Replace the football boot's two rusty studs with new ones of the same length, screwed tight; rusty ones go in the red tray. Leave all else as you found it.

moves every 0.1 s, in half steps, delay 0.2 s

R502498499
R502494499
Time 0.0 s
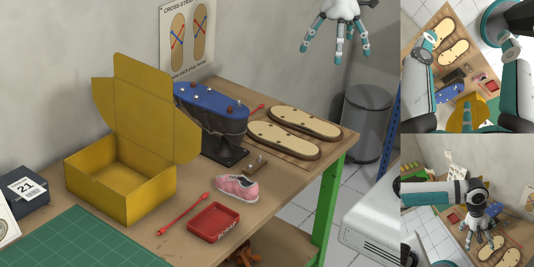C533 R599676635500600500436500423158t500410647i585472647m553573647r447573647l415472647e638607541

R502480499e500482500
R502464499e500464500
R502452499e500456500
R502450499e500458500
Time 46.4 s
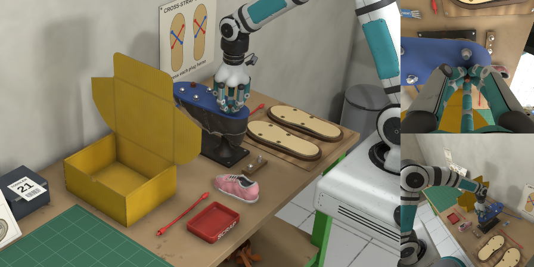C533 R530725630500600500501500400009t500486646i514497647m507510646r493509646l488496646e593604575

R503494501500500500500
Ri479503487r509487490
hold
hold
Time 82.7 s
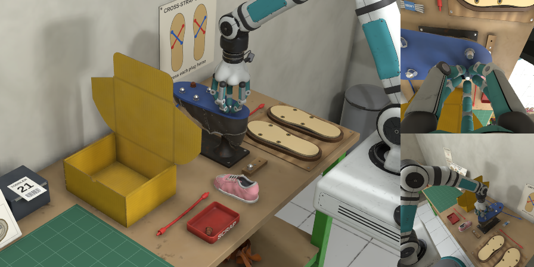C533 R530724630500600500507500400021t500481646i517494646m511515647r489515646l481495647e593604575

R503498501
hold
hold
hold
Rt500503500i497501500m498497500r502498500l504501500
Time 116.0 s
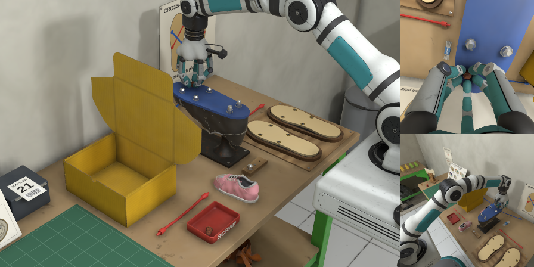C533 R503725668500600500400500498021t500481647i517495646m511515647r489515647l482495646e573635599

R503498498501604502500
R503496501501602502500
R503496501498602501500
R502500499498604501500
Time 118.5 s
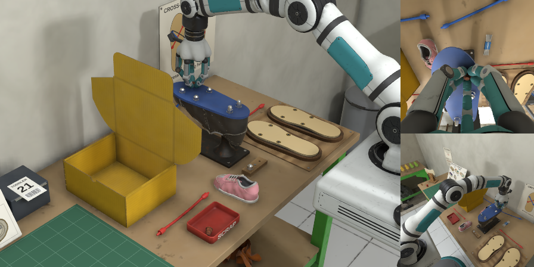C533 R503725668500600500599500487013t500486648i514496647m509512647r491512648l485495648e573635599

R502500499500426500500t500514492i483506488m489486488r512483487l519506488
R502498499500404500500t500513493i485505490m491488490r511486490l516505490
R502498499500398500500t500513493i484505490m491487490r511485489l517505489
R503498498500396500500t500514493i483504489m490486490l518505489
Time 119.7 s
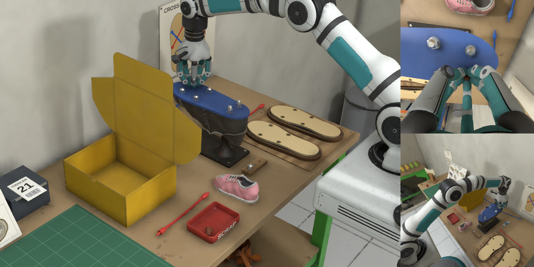C533 R503726668500600500485500599010t500487647i512496646m507510646r492511647l487496646e573635599

R503498501500396500500
R503498501500398500500
R503498501500398500500
R503498501500396500500
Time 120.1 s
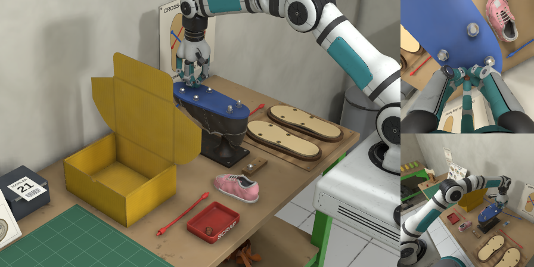C533 R503726668500600500419500558010t500487647i512496646m507510646r492511646l487496646e573635599

R503498501500396500500
R503498501501396502500
R503498501501396502500
R503498501500396500500
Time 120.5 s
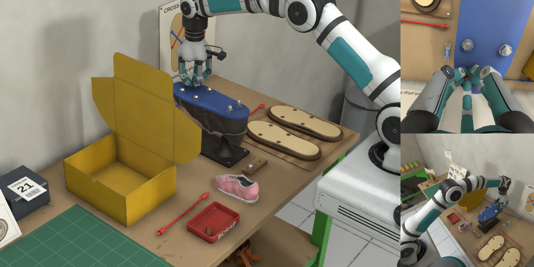C533 R503726668501600500401501484010t500487647i512496646m507510646r492511646l487496646e573635599

R501498502500396500500
R500498500500396500500
R502498499500396500500t500514491i482503489r510484489l518504489
R502498499500396500500
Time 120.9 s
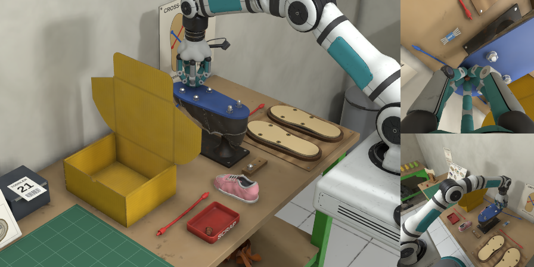C533 R503726668500600500443500418010t500487647i512497646m508510646r493511646l487496646e573635599

R502498499500398500500
R502498499501398502500
R502498499501416502500
R502498499500456500500
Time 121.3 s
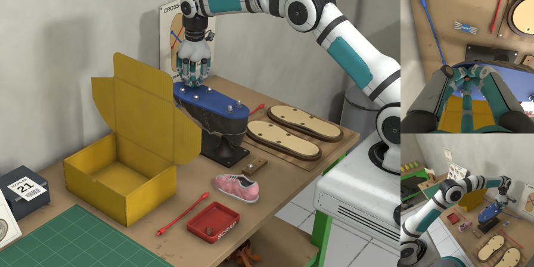C533 R503726668500600500518500402010t500487647i512496646m507510646r492511646l487496646e573635599

hold
hold
R502496499t500511494i486502492m492488492r508487492l515503492
R502492499t500504498i494501497m497495497r503495497l506501497
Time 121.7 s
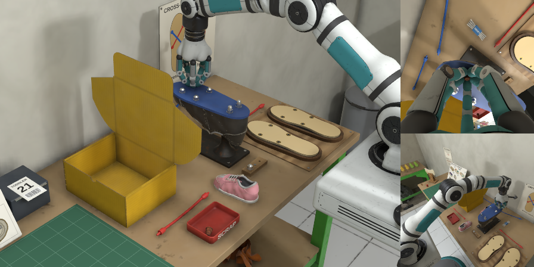C533 R503726668500600500554500416010t500487646i512496646m507510646r492511646l487496646e573635599

Rt500499500i501500500m500501500r500501500l500500499
Rl500500499
Rm500500499r500500499l499500499
R502496499500508500500t500500499i500500499m500500499r499500499l499500500
R503498501500544500500t500498499i502499499m501502499r498502499l498499500
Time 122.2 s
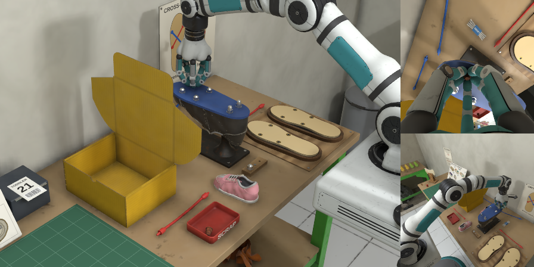C533 R503725668500600500554500416014t500485647i514496647m509512647r492512647l485496646e573635599

R503498501500582500500t500496499i503498499m502503499r497503499l497499500
R503498498500600500500t500497500i503499500m502503500r497503500
R503498498500604500500m501501500r498502500l499500500
R502498499500604500500m501501501r500501501
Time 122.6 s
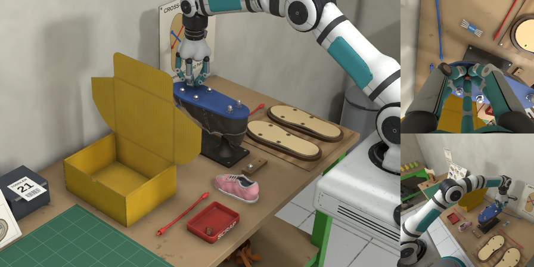C533 R503725668500600500524500403018t500483646i516495646m509513646r490514646l484495646e573635599

R503498501500604500500l500499500
R503498501500604500500i501499500
R503498498500604500500r500499500
R503498498500602500500
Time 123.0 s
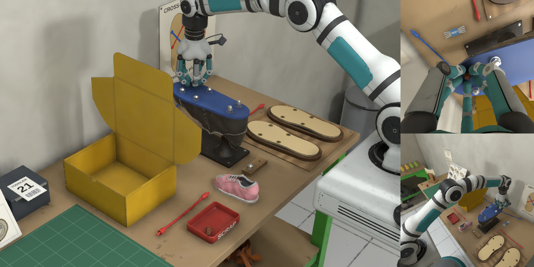C533 R503725668500600500447500415022t500481646i517495646m511515646r489516647l483495646e573635599

R502498499501602502500
R503498501501604502500
R503498501500604500500
R502498499500604500500
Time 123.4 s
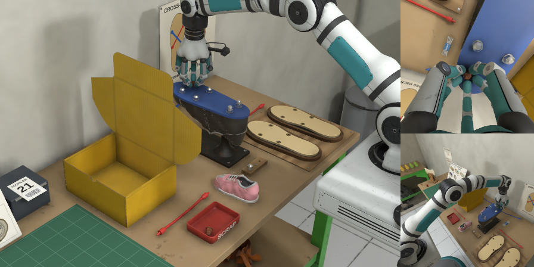C533 R503725668500600500403500478022t500481646i518494646m511516646r489515647l483494646e573635599

R502500499500604500500
R503498498498604501500
R504498500498604501500
R503496501500602500500
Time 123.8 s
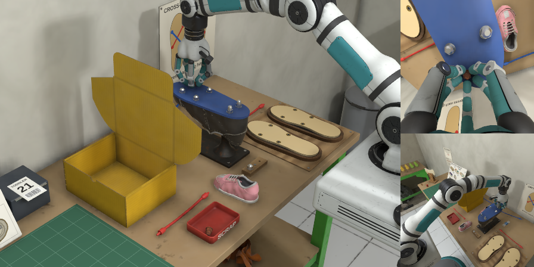C533 R503725668501600500416500554022t500481646i518494646m511516646r489515647l483494646e573635599

R502498499500602500500
R502498499500604500500
R503498498500604500500
R504498500501604502500
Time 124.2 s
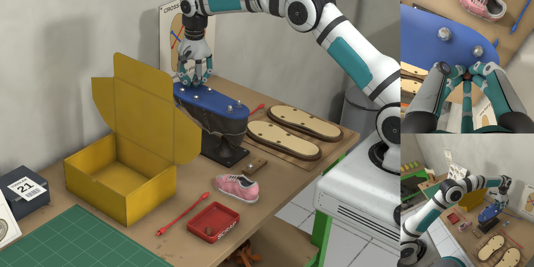C533 R503725668500600500479500598022t500481646i518494646m511516646r489515647l483494646e573635599

R503498501501604502500
R502500499500604500500
R502500499500602500500
R502500499500602500500
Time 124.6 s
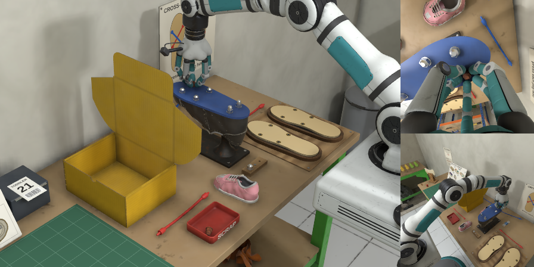C533 R503725668500600500555500583022t500481646i518494646m511516646r489515647l483494646e573635599

R503500498500604500500
R503500498500602500500
R503498501500572500500
R503498501500530500500
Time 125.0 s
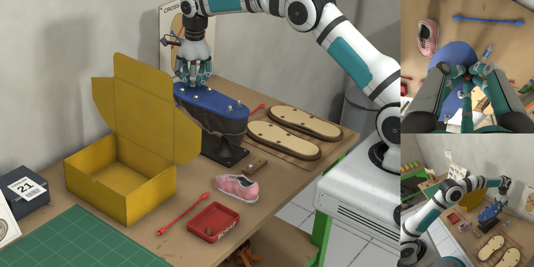C533 R503725668500600500598500519022t500481646i518494646m511516646r489515647l483494646e573635599

hold
hold
Rt500502500i499501500m499498500r502498500l501501500
R502498499t500505500i496501500m497496500r503496500l504502500
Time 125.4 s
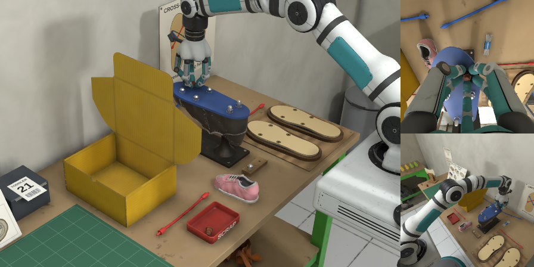C533 R503725668500600500599500487022t500481646i518494646m511516646r489515647l483494646e573635599

Rr503496500
Rt500505500i496501500m497496500r503495500l504501500
Rt500501500i496502500m497496500r501499499l499500500
R502498499501494502500t500499500i496502500m500499500l499500500
R502498499501456502500i495502500m500500499
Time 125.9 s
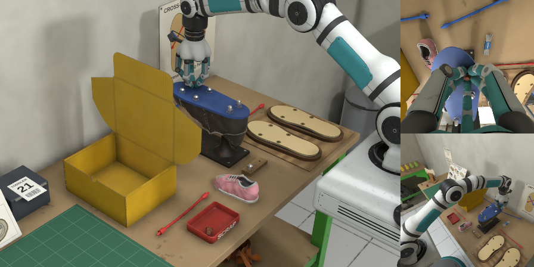C533 R503725668500600500599500487014t500486647i515495646m509512647r491512647l485495647e573635599

R502498499500416500500t500506497i495501497m496494496r505493496l507502497
R503500498500400500500t500510495i490503493m492489493r508489493l512504494
R503500498500398500500t500513493i485504489m490485490r511485490l516505491
R503498498500396500500t500514493i483504489m489484489r512484489l517505490
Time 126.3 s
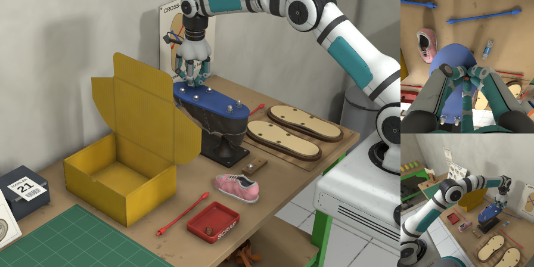C533 R503725668500600500598500520013t500485647i513497647m508512647r491512647l485495647e573635599

R502498499500396500500t500514492i483504489
R502498499500396500500
R502498499500396500500
R503498498500396500500
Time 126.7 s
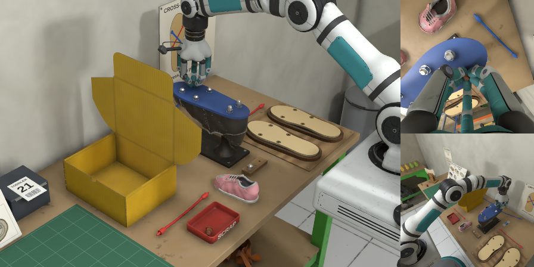C533 R503725668500600500555500583010t500486647i512497646m507510646r493510646l487496646e573635599

R503498498500396500500
R502498499500398500500
R502498499500398500500
R503498498500396500500
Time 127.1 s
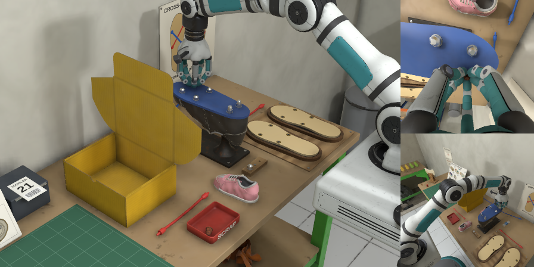C533 R503725668500600500479500598010t500486647i512497646m507510646r493510646l487496646e573635599

R504498500500396500500i484503490
R503498501500396500500
R503498501500396500500
R503498501500396500500
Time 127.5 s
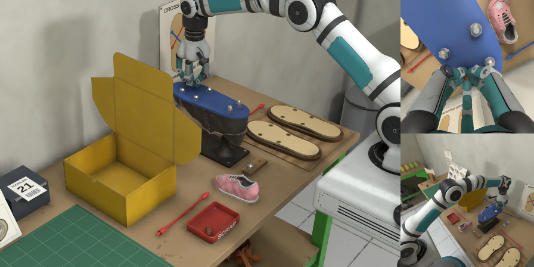C533 R503725668500600500416500554010t500486647i512497646m507510646r493510646l487496646e573635599

R503498501500396500500
R503498501500396500500
R503498501500396500500
R503498501501396502500
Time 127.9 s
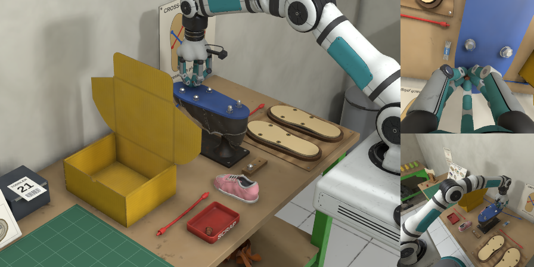C533 R503725668500600500403500478010t500486647i512497646m507510646r493510646l487496646e573635599

R503498501501398502500
R503500501500398500500l516503490
R502500499500396500500
R502498499500396500500
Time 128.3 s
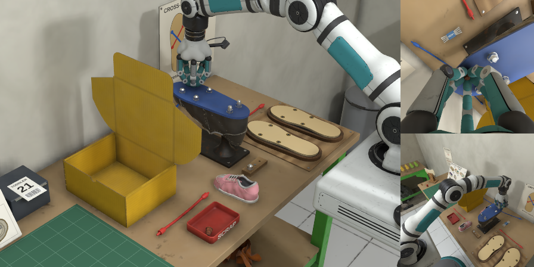C533 R503725668500600500447500415010t500486647i512497646m507510646r493510646l487496646e573635599

R503500501500396500500t501515492i485503491
R503500501501398502500
R502500499501428502500t501515491m490484488
R500500500500470500500
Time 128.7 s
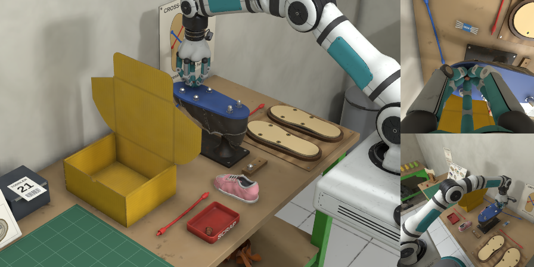C533 R503725668500600500524499403010t500486647i512497646m507510646r493510646l487495646e573635599

hold
hold
R502496499t501510495i490501495m493489493r508490493l510502495
R502494499t500502499i498500499m498497499r502497499l503501499
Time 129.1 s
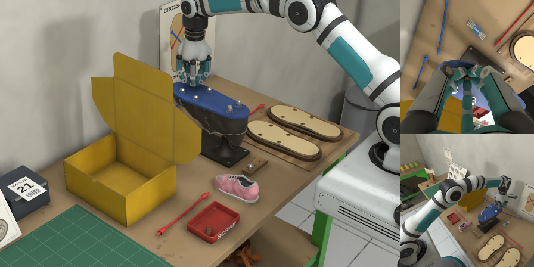C533 R503725668500600500554500416010t500486647i513497646m508510646r493510646l487496646e573635599

Rt500499500i501500500m500501500r500501500l499500500
R502494499
Rt500500499i500500499m500500499r500500499
R503496501500506500500t500500499i500500499m500500499r499500499l499499499
R503496501500544500500t500497499i503499499m502502499r498503499l496498499
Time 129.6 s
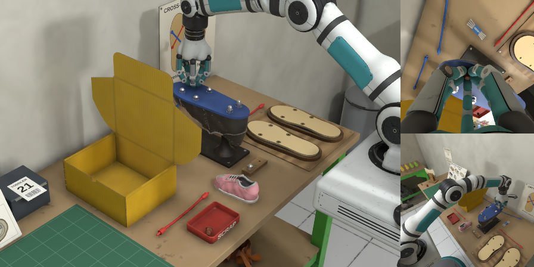C533 R503725668500600500553500415014t500484647i515497647m509511647r492512647l486495646e573635599

R502498499501584502500t500496500m502503499r497503499l497499500
R502498499501600502500t500497500
R503498498500602500500
R504498500500604500500i501499501r499501501
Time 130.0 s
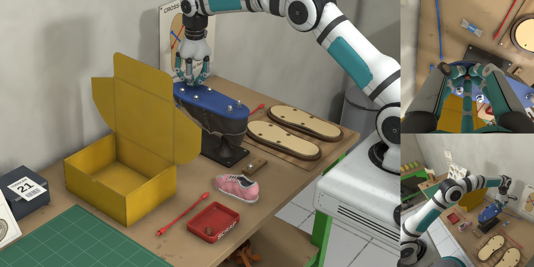C533 R503725668500600500523500403018t500482646i516496646m510513646r491514646l483494645e573635599

R502498499500604500500
R502498499500604500500i500499501
R502498499500604500500
R503498501500604500500l500500501
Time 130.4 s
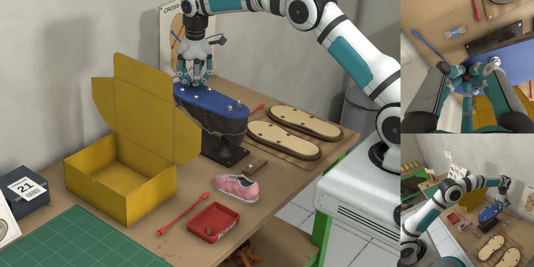C533 R503725668500600500447500415022t500481646i518495647m511515646r489516646l482494646e573635598

R503498501498602501500
R504498500498602501500
R503498498500604500500
R502498499500604500500
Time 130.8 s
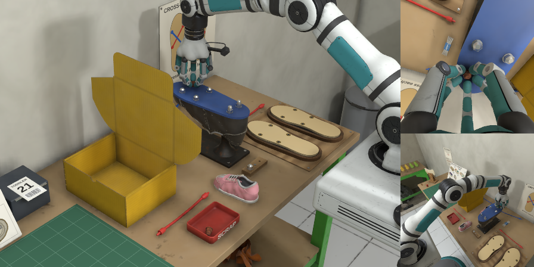C533 R503725668500600500403500478022t500481646i518495647m511515646r489516647l482494647e573635599

R502498499500604500500
R503498501500604500500
R502498499500604500500
R503498498500604500500
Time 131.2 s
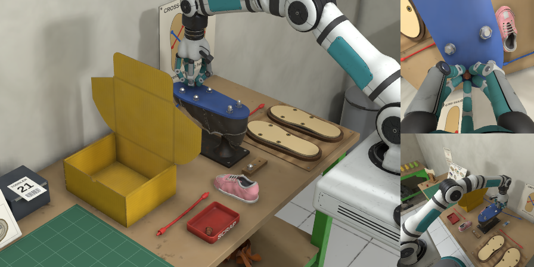C533 R503725668500600500416500554022t500481646i518495647m511515646r489516647l482494647e573635599

R503498498501602502500
R503498501501602502500
R503498501500604500500
R503498501500604500500
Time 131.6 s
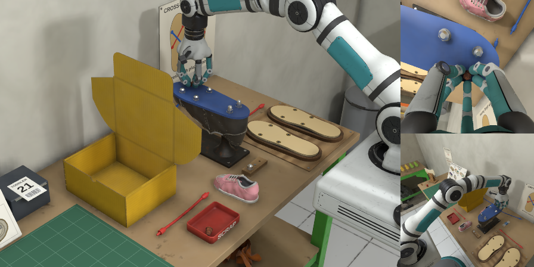C533 R503725668500600500479500598022t500481646i518495647m511515646r489516647l482494647e573635599

R502498499500604500500
R503500498500604500500
R503500498501604502500
R502500499501604502500
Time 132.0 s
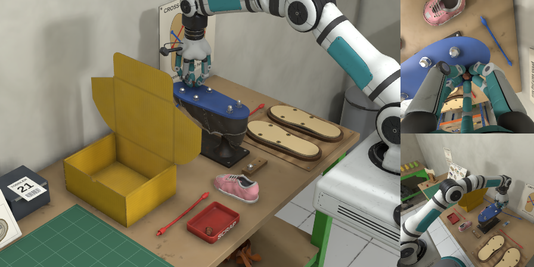C533 R503725668501600500555500583022t500481646i518495647m511515646r489516647l482494647e573635599

R503498501500602500500
R503500501500602500500
R502500499500572500500
R503498498500530500500
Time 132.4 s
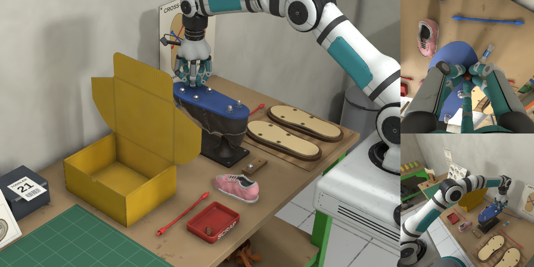C533 R503725668500600500598500519022t500481646i518495647m511515646r489516647l482494647e573635599

hold
hold
R502500499i498500500r500499500l501500500
Rt500504500i495501500m498498501r502497500l505502500
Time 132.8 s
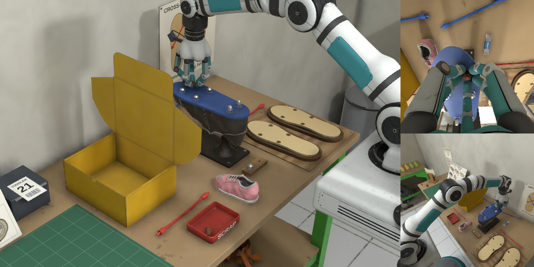C533 R503725668500600500599500486022t500481646i518495647m511515646r489516647l482494647e573635599

Rt500505500i494501500m497497501r503496500
R503498501t500505500i494502499m497496500r503496500l506502499
Rt500505500m496495499r503496500l506502499
R503498501501492502500t500503500i499500499m496495499r501499499l501500499
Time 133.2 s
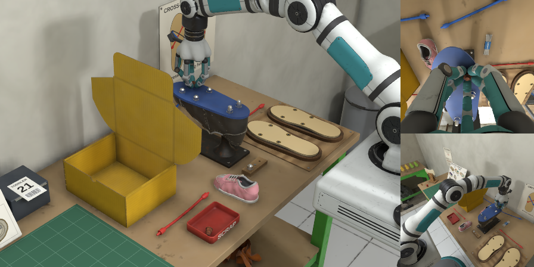C533 R503725668500600500599500487016t500484647i514495647m509513647r491513647l485495647e573635599

R503498501501456502500t500504497i492503496m496494496r504494496l508503495
R503500501500418500500t500508494i485505491m492488491r509488491l515505490
R502500499500400500500t500513491i480506487m490484487r512484488l521507486
R502498499500396500500t500512493i482505488m491485489r511486489l520507487
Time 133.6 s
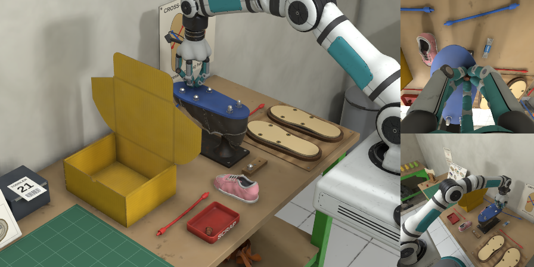C533 R503725668500600500600500510012t500486647i513496647m507511647r491512647l486495647e573635599

R502496499500396500500i482505489
R502496499500396500500l519506488
R503496501500396500500
R503498501500396500500
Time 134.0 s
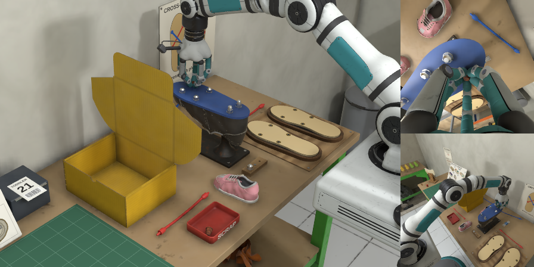C533 R503726668500600500563500578010t500487646i512496646m507510646r492511646l486496647e573635599

R503498501500396500500
R503496501500396500500
R503498501500398500500
R503498501500398500500
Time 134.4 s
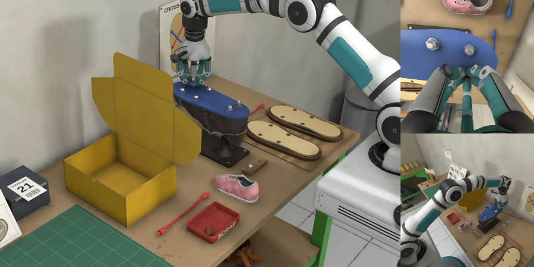C533 R503726668500600500489500599010t500486646i512496646m507510646r492511646l486496647e573635599

R503498501500396500500
R503498501500396500500i482504489m492486490r510486490l520506487
R503498501500396500500
R503498501500396500500
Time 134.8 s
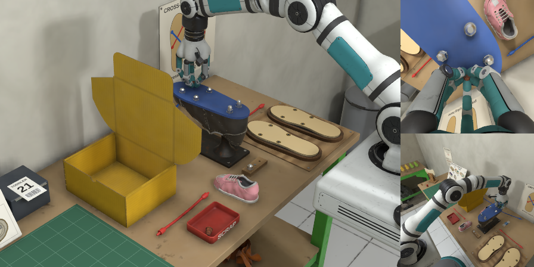C533 R503725668500600500422500562010t500486646i512496646m507510646r492510646l486496647e573635599

R503498501500396500500
R503498501500396500500
R503498501500396500500
R501498502501396502500
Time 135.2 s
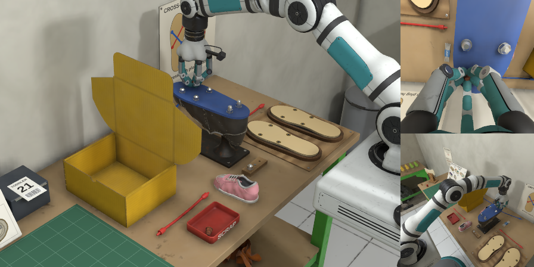C533 R503725668500600500401500487010t500486646i512496647m507510646r492510646l487496647e573635599

R501498502501398502500
R501498502500398500500i482504489r508486491
R501498502502396499500
R502496499501396502500
